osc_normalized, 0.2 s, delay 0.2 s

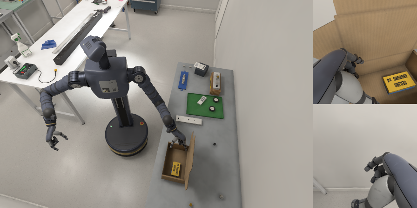R 469 -331 1051, 37 53 -77, 82 -57 0, 47, tips 15 4 124, 15 89 126, 6 43 75, -10 40 66, -21 39 60. L 557 463 981, 54 -16 -83, -29 -96 0, 64, tips 15 7 125, 15 -100 125, 6 -44 74, -10 -40 65, -22 -39 60. Base. Camera 986 249 2126, -59 7 -81, 11 99 1

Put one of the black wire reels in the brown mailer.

[0.000, 0.000, 0.000, 0.000, 0.000, 0.000, 0.02, 0.000, 0.000, 0.000, 0.000, 0.000, 0.000, 0.000, 0.000, 0.000, 0.000, 0.000, 0.000, 0.000, 0.000, 0.000, -0.278, 0.109, 0.010, -0.006, 0.009, 0.059, -0.32, 0.000, 0.000, 0.000, 0.000, 0.000, 0.000, 0.000, 0.000, 0.000, 0.000, 0.000, 0.000, 0.000, 0.000, 0.000, 0.000, 0.000, 0.000]
